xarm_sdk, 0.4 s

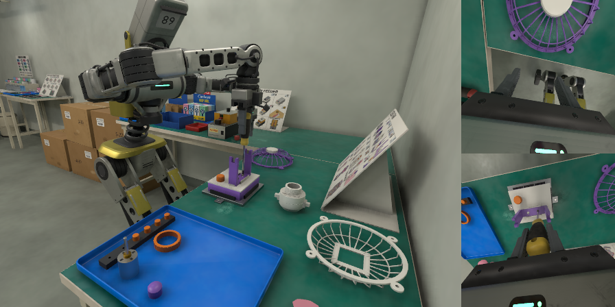R 502 -50 209, 0 0 -100, -6 100 0, 33. L 357 265 98, 1 0 -100, -1 -100 0, 70. Base. Camera 819 -695 375, -47 82 -33, 86 50 3
right.set_servo_cartesian([502.2, -50.3, 209.2, 179.9, 0.1, -176.6])
right.set_gripper_position(253)
left.set_servo_cartesian([357.0, 264.7, 98.4, -179.9, -0.3, -0.5])
left.set_gripper_position(541)
base.move(0.0, 0.0, 0.0)

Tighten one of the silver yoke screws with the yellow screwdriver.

right.set_servo_cartesian([502.2, -51.6, 205.1, 179.7, -0.4, -199.5])
right.set_gripper_position(0)
left.set_servo_cartesian([357.4, 264.3, 98.2, -179.9, -0.3, -0.5])
base.move(0.2, 0.0, 0.0)
